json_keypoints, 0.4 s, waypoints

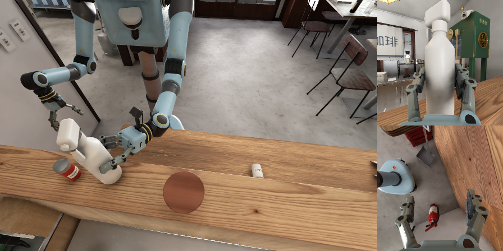R 511 -248 1020, 17 23 -96, 94 -34 8, 104. L 797 142 1289, 83 -44 35, -46 -89 -4, 61. Camera 952 405 1680, -60 -9 -79, -14 99 -1
{"right": {"points": [491.0, -275.6, 1135.4, 453.0, -227.2, 1015.1, 569.0, -269.7, 1025.3]}, "left": {"points": [698.1, 194.9, 1247.4, 778.9, 106.2, 1287.6, 815.8, 177.9, 1290.8]}}

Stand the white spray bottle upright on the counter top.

{"right": {"points": [490.3, -275.8, 1135.6, 452.4, -227.4, 1015.3, 568.5, -269.9, 1025.6]}, "left": {"points": [698.6, 194.3, 1242.0, 780.7, 107.9, 1281.8, 814.8, 174.3, 1285.3]}}
